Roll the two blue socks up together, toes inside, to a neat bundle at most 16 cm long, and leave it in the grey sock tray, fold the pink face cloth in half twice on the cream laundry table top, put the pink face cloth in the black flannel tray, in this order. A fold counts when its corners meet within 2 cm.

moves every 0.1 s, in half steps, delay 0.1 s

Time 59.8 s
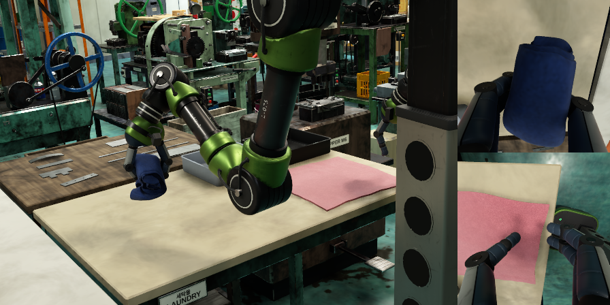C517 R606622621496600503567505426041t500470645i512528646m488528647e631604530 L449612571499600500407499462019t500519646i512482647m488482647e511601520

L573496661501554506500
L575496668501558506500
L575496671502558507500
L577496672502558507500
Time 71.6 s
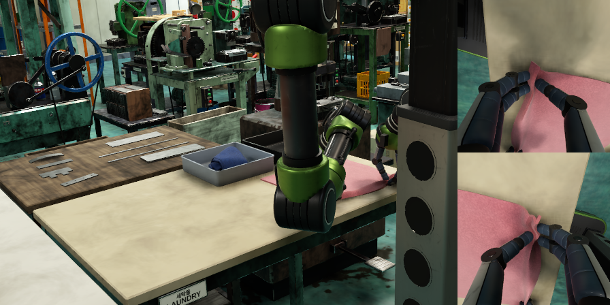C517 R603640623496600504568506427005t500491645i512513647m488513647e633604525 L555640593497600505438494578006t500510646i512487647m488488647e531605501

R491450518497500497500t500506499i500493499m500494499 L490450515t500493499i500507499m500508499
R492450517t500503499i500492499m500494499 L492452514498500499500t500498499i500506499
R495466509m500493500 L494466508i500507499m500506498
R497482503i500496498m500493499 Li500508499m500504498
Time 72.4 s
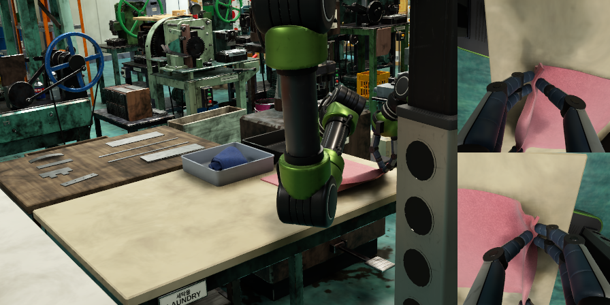C517 R601632626497600502568504427001t500490647i512509647m488507648e632605532 L553632596497600503438496578002t500511647i512493648m488492648e532605506

Rt500515493i500487495m500489495 Lt500485493i500511495m500513495
Ri500488495 Lm500512495
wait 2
R495486509 L494488508498500499500
R486470524497500497500 L485470521497500497500
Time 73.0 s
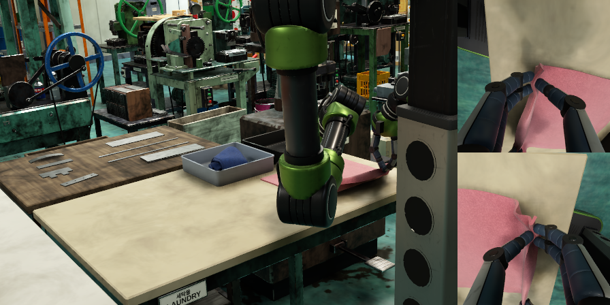C517 R601632626497600502568504427000t500491646i512508647m488506647e632605532 L553632596497600503438496578000t500510646i512493647m488493648e532605506

R474454548495500493500 L473454543494498495500
R463446568492500491500 L464444564491500492500
R452454588490500490500 L452454582489500491500
R447472601489500488500 L443470596488500490500
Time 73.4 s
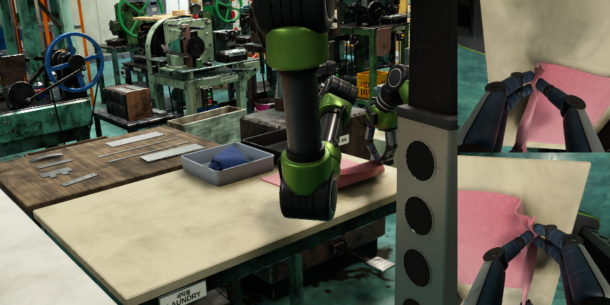C517 R598627632500600500568500427000t500491646i512508647m488506647e629605543 L550627602500600501438499578000t500510646i512493647m488493648e534604513

R442496607487500487500 L438496602488500490500
R442518607489500488500 L438518602488500490500
R447530598490500490500 L443532593488500490500
R452536588492500491500 L450538581489500491500
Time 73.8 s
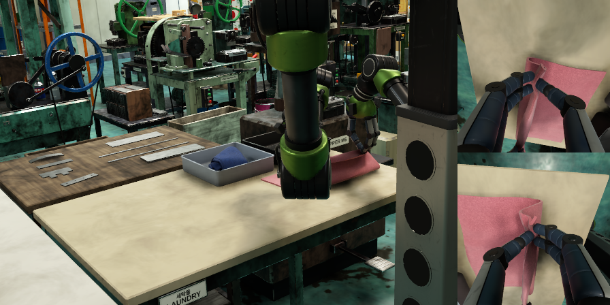C517 R589625649506600493568490427000t500491646i512508647m488506647e622602565 L541625618505600493438509578000t500510646i512493647m488493648e535599529

R463532568493500492500 L460534563493498492500
R473528553494500495500 L470528547497498495500
R484518533 L479518529498500496500
L489510514498500499500
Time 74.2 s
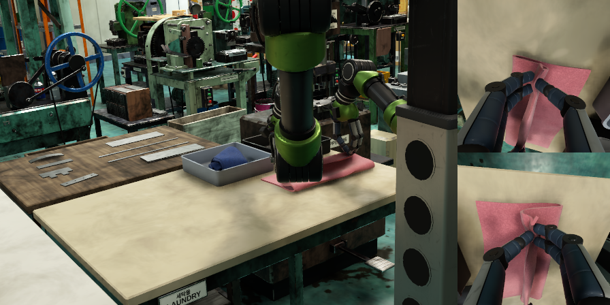C517 R583630662511599487567483428000t500492646i512508647m488506647e617597578 L534630630510599487438516577000t500510646i512493647m488493648e532595540

hold
hold
hold
R498502506501500498500 L493500505
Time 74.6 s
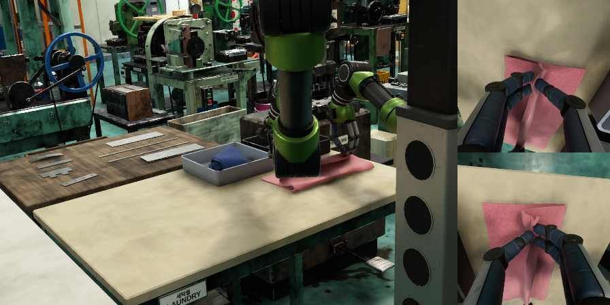C517 R581631664511598486567482428000t500492646i512508647m488506647e616596580 L533631632511598486439518577000t500510646i512493647m488493648e532594542

R493504512 L487500516
R491512518498500496500 L481506523498500499500
R491518518495500493500 L481516526495500496500
R493522515493500492500 L482522522492500494500
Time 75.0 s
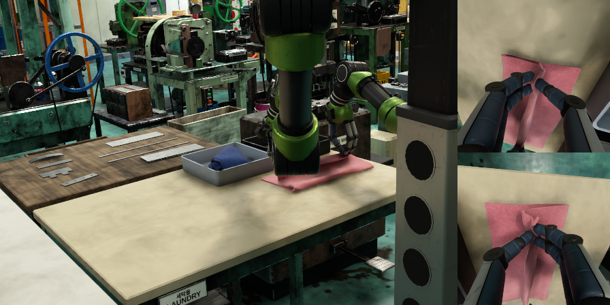C517 R580632666512598486567482428000t500492646i512508647m488506647e615595582 L532632634511598486439518577000t500510646i512493647m488493648e531592544

R494520511493500492500 L487522516491500492500
L491516508
hold
hold
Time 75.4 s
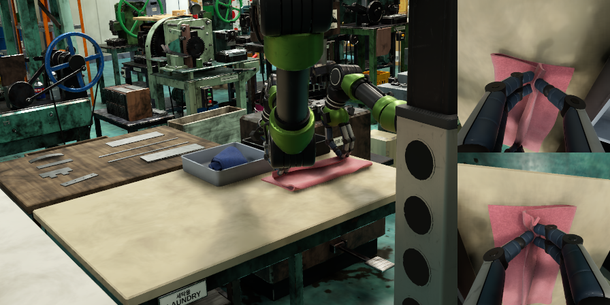C517 R579635668516597482566476429000t500492646i512508647m488506647e612592586 L530635638515597482440524576000t500510646i512493648m488493648e530589549

hold
hold
R504504498t500511495i500491496m500492496 L500502497t500489495i500509496m500509496
R503504500t500501497i500500498m500501498 Lt500498498i500499498m500500498
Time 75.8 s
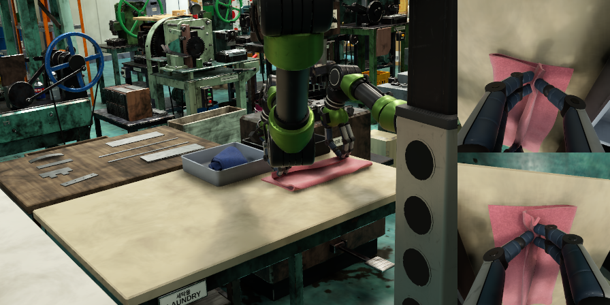C517 R579635668516597482566476429000t500492646i512508647m488506647e612592586 L529635638515597481440524576000t500510646i512493648m488493648e530589549

R502504501t500489499i500510499m500512499 L498504499t500509499i500489499m500489499
R499504504502500501500t500486500i500513499m500515500 L497504500502500501500t500513500i500486500m500486499
R495502509508500509500t500485500i500514499m500515500 L495502506511500509500t500514500i500486500m500486499
R490500515521500519500t500492500i500508500m500508500 L493500512522500518500t500508500i500492500m500492500
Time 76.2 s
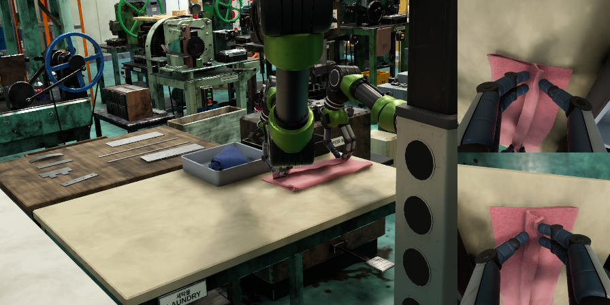C517 R579636669516597482566476429019t500481645i512517646m488517646e612592586 L529636639515597482439524576019t500519645i512483647m488483647e530589549

R486498524533500529500t500497500i500503500m500503500 L489498520534500528500t500503500i500497500m500497500
R481498531541500538500 L487496523544500535500
R478498536549500545500t500501500 L483496527551500541500t500499500
R476494540550500546500 L483494530553500543500
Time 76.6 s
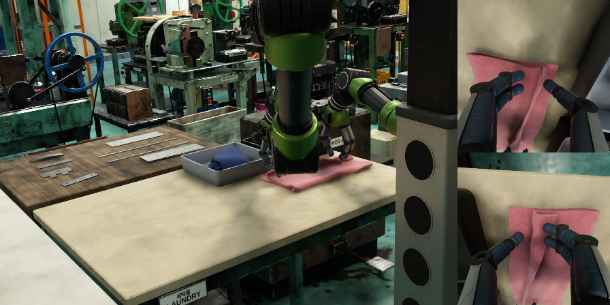C517 R576636674500600499568500427029t500476645i512522646m488522646e615595582 L527636642500600500438500578029t500524645i512478647m488478647e531592544

R481480533538500536500 L486480524540500533500
R487462523521500519500 L490462515522500518500
R494450508500500500500 L496450505500500500500
R500448497487500487500 L501450496484500487500
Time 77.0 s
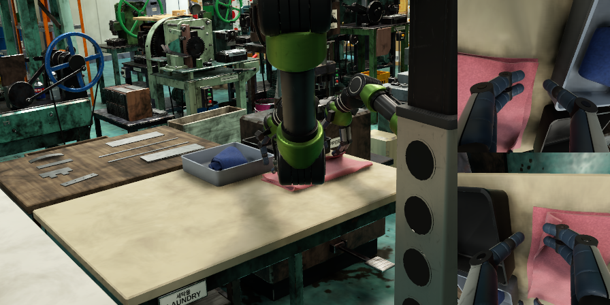C517 R573633679483597518566525429028t500477645i512522646m488522646e619598575 L524632647484597520440474575028t500523645i512478647m488478647e534596537

R501452493481500482500 L502454491480500484500
R502460491481500482500 L503460490481500482500
R502472491 L502472491486500489500
R502484494
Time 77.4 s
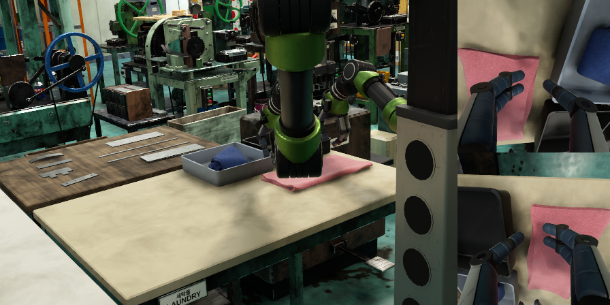C517 R573626679491599509568513427028t500477645i512522646m488522646e617596581 L525626646492599510438487577028t500523645i512478647m488478647e533594542

R501492496497500497500
hold
hold
hold
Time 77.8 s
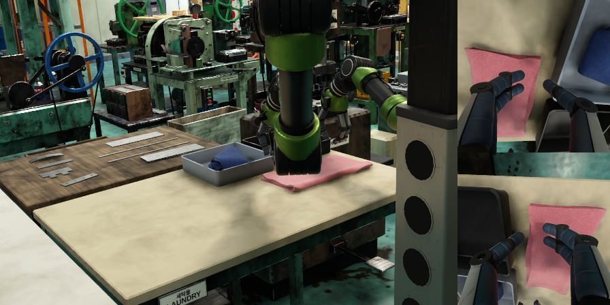C517 R573625678493599507568510427028t500477645i512522646m488522646e616595582 L525624646493599508438490578028t500523645i512478647m488478647e533593544

R486498486498488499500t500495500i500505500m500505500 L487490487
R468500469498474496500 L473478473
R446500449497454495500m500504500 L454466452
R430502431496438492500 L438456437
R413502417495422491500 L421448423
